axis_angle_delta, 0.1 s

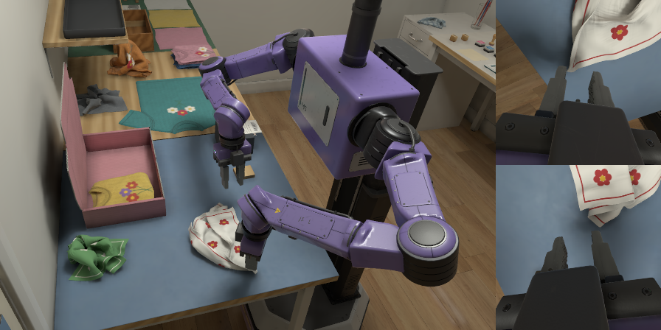R 347 -5 92, -1 16 -99, 100 9 0, 34. L 364 244 60, -7 -10 -99, -56 -82 12, 32. Base. Camera 631 826 896, -28 -71 -64, -95 31 7

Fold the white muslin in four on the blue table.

right position: 0.0 1.2 -0.4; rotation: -0.75 -0.03 0.66 2.3
left position: -0.3 -0.2 0.1; rotation: 0.10 -0.11 -0.99 10.7
base: 0.0 0.0 0.0
